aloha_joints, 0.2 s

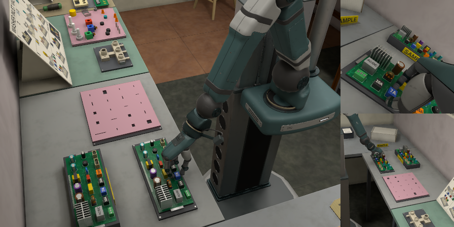R joints 78 17 138 -12 16, 177 -428 33, 17 0 -99, -1 -100 0, 9, tips 15 30 124, 16 62 125, 6 45 63. Torso joints 541. Base. Camera 832 -668 909, -70 24 -67, 32 95 0
[1.358, 0.289, 2.402, -0.216, 0.278, 0.10, 0.015, 0.030, 0.124, 0.016, 0.062, 0.125, 0.006, 0.045, 0.063, 0.541, 0.000, 0.000, 0.000]

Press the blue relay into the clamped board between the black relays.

[1.358, 0.285, 2.402, -0.212, 0.278, 0.10, 0.015, 0.030, 0.124, 0.016, 0.064, 0.125, 0.006, 0.043, 0.070, 0.541, 0.000, 0.000, 0.000]
